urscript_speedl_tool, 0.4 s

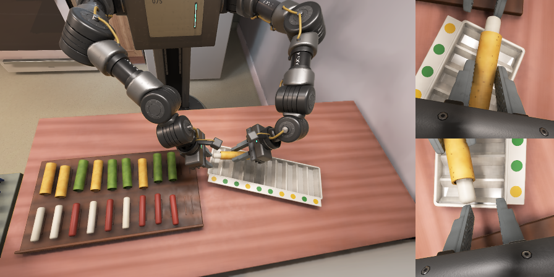R 68 644 279, 50 87 2, 4 0 -100, 30. L 160 634 300, -57 82 -2, -4 0 100, 27. Base. Camera 725, 9 87 49, 99 -10 0

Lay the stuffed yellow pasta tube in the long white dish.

speedl(in_tool([0.051, 0.002, 0.028, 0.00, 0.00, 0.00]), a=5) # right
rq_move(186) # right
speedl(in_tool([0.000, 0.000, 0.000, 0.00, 0.00, 0.00]), a=5) # left
rq_move(201) # left
set_base([0.000, 0.000, 0.000])
